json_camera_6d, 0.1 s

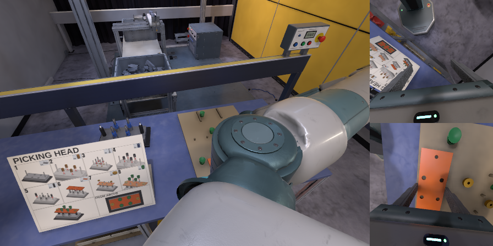R 231 182 814, 0 71 70, -22 -69 69, 87. L -468 263 241, 0 71 70, -46 62 -63, 128. Base. Head -62 45. Camera 723, 0 -71 -70
{"right": {"position": [0.231, 0.182, 0.814], "rotation": [-0.975, 0.155, -0.161, -0.223, -0.686, 0.693], "gripper": 0.087}, "left": {"position": [-0.468, 0.263, 0.241], "rotation": [0.886, 0.325, -0.330, -0.463, 0.622, -0.631], "gripper": 0.128}, "base": [0.000, 0.000, 0.000], "head": [-1.089, 0.778]}

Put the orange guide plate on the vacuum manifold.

{"right": {"position": [0.231, 0.182, 0.813], "rotation": [-0.975, 0.155, -0.160, -0.223, -0.685, 0.694], "gripper": 0.077}, "left": {"position": [-0.468, 0.263, 0.240], "rotation": [0.886, 0.326, -0.329, -0.464, 0.623, -0.630], "gripper": 0.128}, "base": [0.000, 0.000, 0.000], "head": [-1.088, 0.779]}
